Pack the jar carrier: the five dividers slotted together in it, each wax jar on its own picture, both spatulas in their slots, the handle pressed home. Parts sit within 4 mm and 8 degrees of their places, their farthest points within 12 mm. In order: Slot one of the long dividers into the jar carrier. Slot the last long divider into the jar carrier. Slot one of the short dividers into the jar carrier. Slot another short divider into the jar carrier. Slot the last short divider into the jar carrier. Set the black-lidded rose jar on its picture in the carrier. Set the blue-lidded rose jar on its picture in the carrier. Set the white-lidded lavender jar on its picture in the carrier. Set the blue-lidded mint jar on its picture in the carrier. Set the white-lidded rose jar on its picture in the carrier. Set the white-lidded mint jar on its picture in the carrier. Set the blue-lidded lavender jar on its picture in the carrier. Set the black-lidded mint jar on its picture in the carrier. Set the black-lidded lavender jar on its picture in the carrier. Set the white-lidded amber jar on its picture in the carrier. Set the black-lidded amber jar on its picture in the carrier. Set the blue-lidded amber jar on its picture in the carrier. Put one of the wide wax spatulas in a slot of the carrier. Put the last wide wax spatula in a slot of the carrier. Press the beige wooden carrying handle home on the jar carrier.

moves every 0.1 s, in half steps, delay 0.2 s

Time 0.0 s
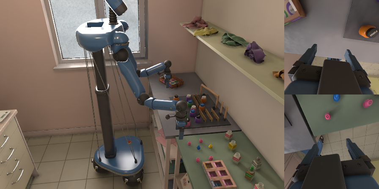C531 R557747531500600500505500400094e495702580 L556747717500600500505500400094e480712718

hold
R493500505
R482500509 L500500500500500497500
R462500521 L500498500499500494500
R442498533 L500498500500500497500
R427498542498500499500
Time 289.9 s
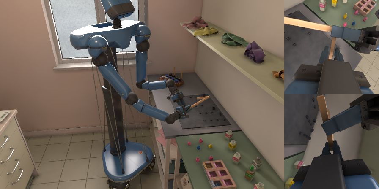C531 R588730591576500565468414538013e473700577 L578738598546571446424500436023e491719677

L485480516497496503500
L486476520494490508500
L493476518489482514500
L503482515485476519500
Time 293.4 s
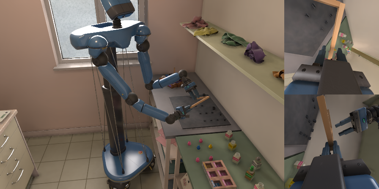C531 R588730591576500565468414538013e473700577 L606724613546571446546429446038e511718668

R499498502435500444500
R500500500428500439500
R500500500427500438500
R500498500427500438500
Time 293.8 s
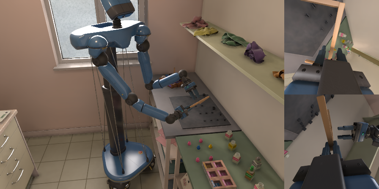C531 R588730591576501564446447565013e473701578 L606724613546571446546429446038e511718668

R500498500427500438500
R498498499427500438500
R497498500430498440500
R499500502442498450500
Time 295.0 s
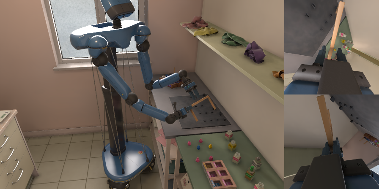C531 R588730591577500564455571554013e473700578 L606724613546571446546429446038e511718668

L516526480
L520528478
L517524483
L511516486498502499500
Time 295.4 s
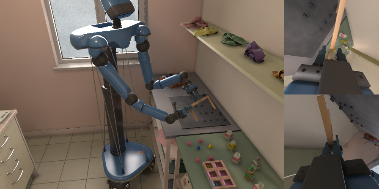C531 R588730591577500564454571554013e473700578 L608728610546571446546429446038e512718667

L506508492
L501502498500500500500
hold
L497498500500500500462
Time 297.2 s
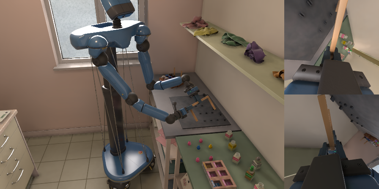C531 R588730591576500564455571554030e473700577 L611732607545570445545429446013e514717666

hold
R493500496
R483500489
R472500477
R460500467
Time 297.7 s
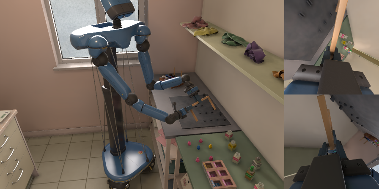C531 R587730590576500564455571554030e473701577 L611732607545570445545429446013e514717666

R460500467
R472498477
R484498485498500499500
R487500487494500498500
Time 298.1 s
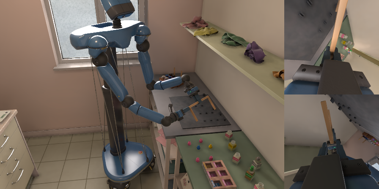C531 R580730583577500564455571554030e466705577 L611732607545570445545429446013e514717666

R485502483488500496500
R479504475481500492500
R469506465475500490500
R463508457469500490500
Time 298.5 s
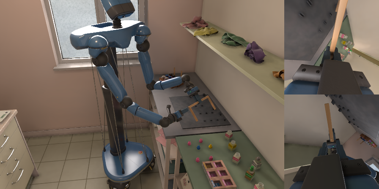C531 R576730580577502564457576549030e463706576 L611732607545570445545429446013e514717666

R458510453466500491500
R457514452465500492500
R456516449465500492500
R455516448464500494500
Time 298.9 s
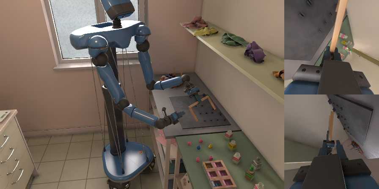C531 R568732570577512562463588529030e457709575 L611732607545570445545429446013e514717666

R452518448465498495500
R450520447466498498500
R447520444464500499500
R445520445464500499500
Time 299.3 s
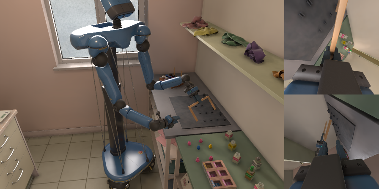C531 R558736558578525558467594504030e450711573 L611732607545570445545429446013e514717666

R442520445465498502500
R439522442463498504500
R436524440465500505500
R433524440465500508500
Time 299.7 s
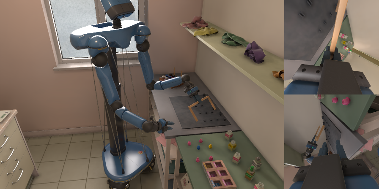C531 R545741546577540549466592478030e444713573 L611732607545570445545429446013e514717666

R427522441466498511500
R423522440466498513500
R417522440467500515500
R413520442467500515500
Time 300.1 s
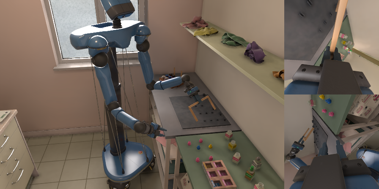C531 R529746532574557537461580455030e438715574 L611732607545570445545429446013e514717666

R409520444470498517500
R405518446471498520500
R402514449472500521500
R401514453477500522500
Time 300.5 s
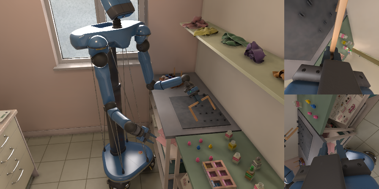C531 R510751519566572522453562437030e433716576 L611732607545570445545429446013e514717666

R400510458478500524500
R397508462480500525500
R394506468483500525500
R393502473485502524500
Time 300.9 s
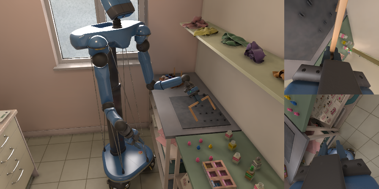C531 R487753509552585508444541428030e428717578 L611732607545570445545429446013e514717666

R392500477489502527500
R390498483490502528500
R391496488490504528500
R390494496493504528500
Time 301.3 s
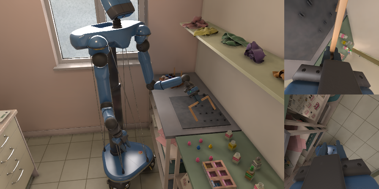C531 R463754504535594498437522425030e425718580 L611732607545570445545429446013e514717666

R388490502496504527500
R388488507499506527500
R402486510500506526500
R417488513501504521500
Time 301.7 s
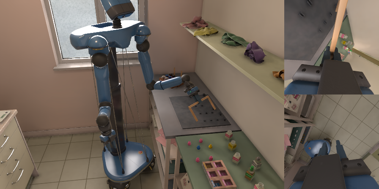C531 R439752503516599493432505427030e422718583 L611732607545570445545429446013e514717666

R439490512500504516500
R461494510501504511500
R481496505
hold
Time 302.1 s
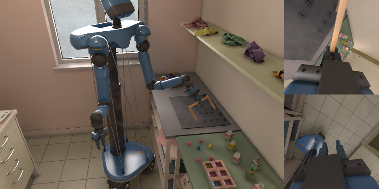C531 R423749506502600492430496429030e421719585 L611732607545570445545429446013e514717666

hold
hold
L498486506
L496472515
L490468538500498503500
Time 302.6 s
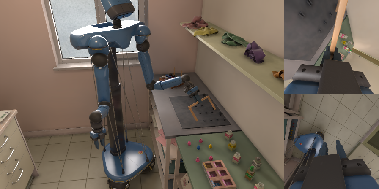C531 R421749506500600493429495429030e421719585 L611732607545570445545429446013e514717666

L484468564499494507500
L476476586499488514500
L472488601499484520500
L470496607499480523500
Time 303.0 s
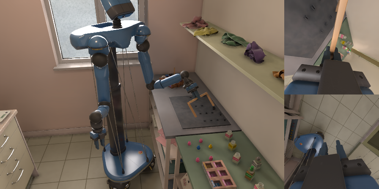C531 R421749506500600493429495429030e421719585 L609725615545571446548430447013e513718668

L470500607501478524500
L473502607503478525500
L473504607502478523500
L471502608502478523500
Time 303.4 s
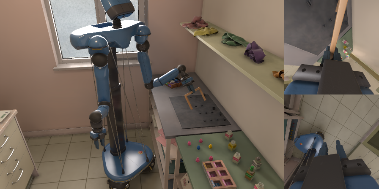C531 R421749506500600493429495429030e421719585 L602724638540578452565439456013e510718672

L473502609504476521500
L476502609503476515500
L477502608504476511500
L478502609506476505500
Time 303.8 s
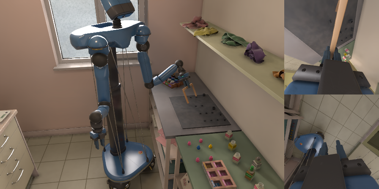C531 R421749506500600493429495429030e421719585 L596724661534584459581451468013e510718675

L482500611508474499500
L483500613510474498500
L483500613511474499500
L483502613512472502500
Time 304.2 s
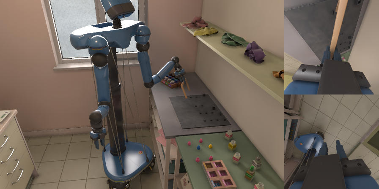C531 R421749506500600493429495429030e421719585 L592724685538587469587455481013e509718678

L485502614513470503500
L486502615513470506500
L486502615512470507500
L485500614511468509500
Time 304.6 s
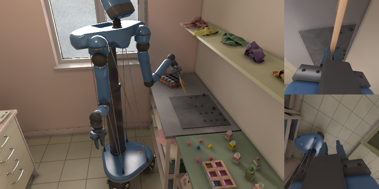C531 R421749506500600493429495429030e421719585 L588725709542589484590457496013e509718681

L485500614511468512500
L486500615510468513500
L486502615507468513500
L485502614506468515500
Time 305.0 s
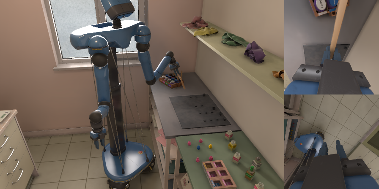C531 R421749506500600493429495429030e421719585 L585725734538593500592462514013e514716689

L486500612505468517500
L487500611502468517500
L485502607499470520500
L485508594495476519500
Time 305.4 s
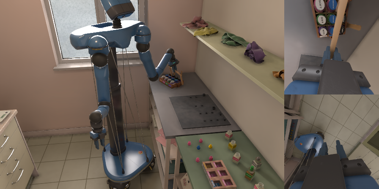C531 R421749506500600493429495429030e421719585 L581725758526596511590472534013e522711701

L488512581490484518500
L491516562487492516500
L493520543486496514500
L494520523488498511500
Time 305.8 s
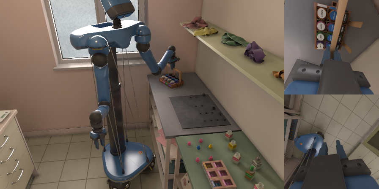C531 R421749506500600493429495429030e421719585 L578727779510599510585487551013e529702715

L497516510491500508500
L499510502
L498502499499500502500
hold
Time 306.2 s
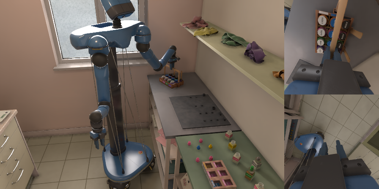C531 R421749506500600493429495429030e421719585 L577732785501600501585499553013e532696722

hold
hold
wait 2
L501506498
L503514497
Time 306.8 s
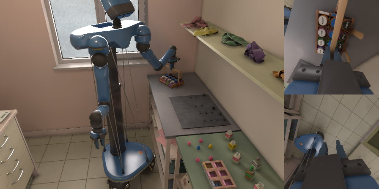C531 R421749506500600493429495429030e421719585 L577732785500600500585500553013e532695723

L501520498
L500522500
L500528500
L500534500
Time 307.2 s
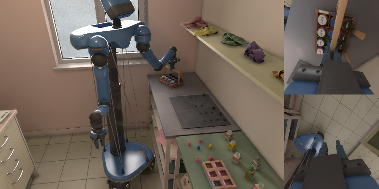C531 R421749506500600493429495429030e421719585 L578735785500600500585500553013e532696722

L500532500
L500526500
L500518500
L500514500
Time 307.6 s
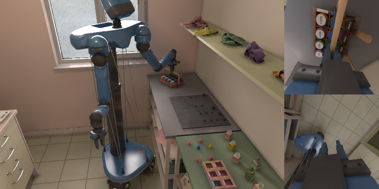C531 R421749506500600493429495429030e421719585 L577742785500600500585500553013e532697721

L500514500
L500518500
L500522500
L500524500
